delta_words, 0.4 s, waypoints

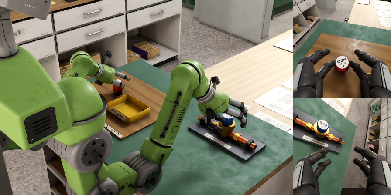R 265 715 1015, 61 77 20, 76 -50 -41, 61, tips 19 -39 147, 18 39 146, -18 39 146, -18 -39 146. L -124 793 1436, 46 62 64, 82 -1 -58, 61, tips 18 39 147, 18 -39 147, -18 -24 151, -18 25 150. Base. Camera 1727, 0 52 85, 100 1 0

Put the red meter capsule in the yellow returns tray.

R right 0t500501500i500500500m500500500r500500500 L right 1 up 23 near 1 close 1t500500500m500516496r500485496 B500500500
